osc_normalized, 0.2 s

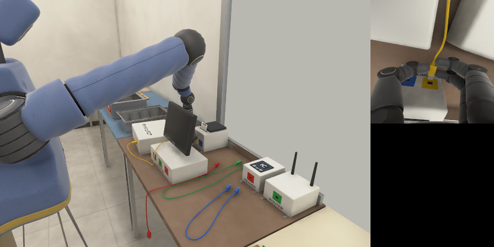R 820 142 46, 2 3 -100, -7 100 2, 9, tips 0 -16 158, 15 15 159, -15 16 160. Base. Camera 159 -929 658, 48 80 -37, 86 -52 0

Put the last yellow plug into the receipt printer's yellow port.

[0.002, 0.000, -0.018, -0.002, -0.004, 0.010, 1.00, 0.000, 0.000, 0.000, 0.000, 0.000, 0.000, 0.000, 0.000, 0.000, 0.000, 0.000, 0.000]
